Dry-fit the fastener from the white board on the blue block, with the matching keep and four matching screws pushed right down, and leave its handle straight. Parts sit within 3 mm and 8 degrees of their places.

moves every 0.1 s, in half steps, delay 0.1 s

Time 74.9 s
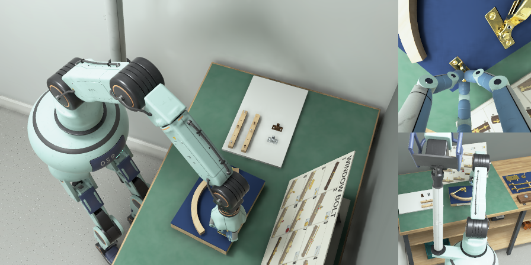C556 R513874412500600500599500485000t500491646i506504645m493504646e458763459

Rt500499500i501500500m499500499
Rt500496500i503501500m497501499
Rt500495500i504502500m496502500
Ri504503500
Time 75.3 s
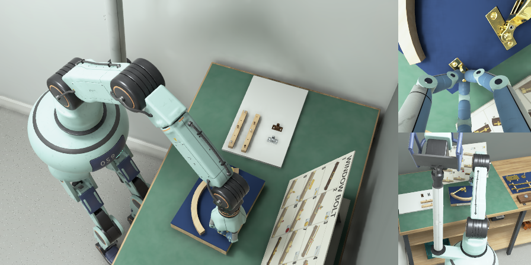C556 R513875412500600500599500485003t500490646i508504646m492504645e458763459

Ri504502501m497502501
Rt500499501m498502501
Ri502501501
Rt500499500
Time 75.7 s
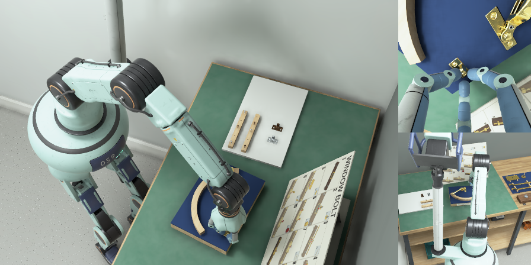C556 R513875412500600500599500485013t500485647i513507646m488507646e458763459

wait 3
R498500497t500504500i496498500m504498500
R497498495
R496500493t500504500i495497500m504498500
R496502493t500504500i495497500m504498500
